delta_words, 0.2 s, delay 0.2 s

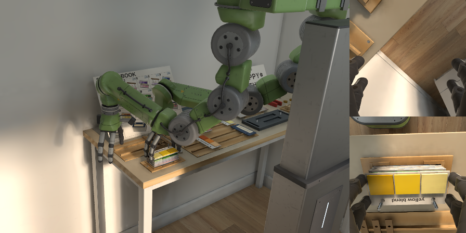R -19 666 1220, 0 100 0, -79 0 -61, 116, tips 18 -66 147, 18 66 147, -18 66 147, -18 -66 147. L -207 621 1136, 0 100 0, -13 0 -99, 126, tips 18 71 146, 18 -71 147, -18 -72 147, -18 72 147. Base. Camera 711, 2 39 92, 100 -4 0

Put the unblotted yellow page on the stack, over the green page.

R down 8 tipaway 0 close 3i500500500m500500500r500500500 L right 0t500501500i500500500m500500500r500500500 B500500500
